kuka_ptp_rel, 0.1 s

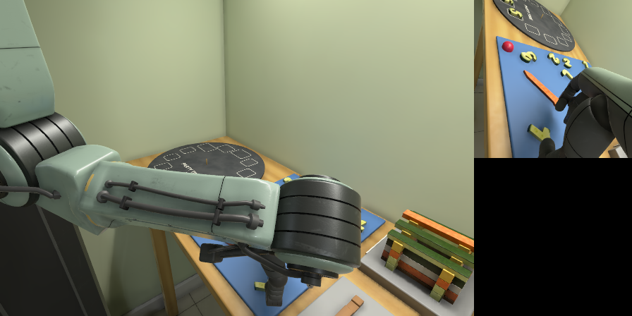R joints 0 -5 99 39 -103 -98, 375 121 898, -1 4 -100, -24 97 4, 32, tips 21 21 131, 21 92 133, 8 52 89, -14 48 79. Torso joints 827. Base. Camera 415 -185 1270, -28 85 -44, 95 32 0

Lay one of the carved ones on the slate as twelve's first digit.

PTP_REL {A1 0.18, A2 0.12, A3 -0.18, A4 0.02, A5 0.06, A6 0.03}
GRIP(31.9)
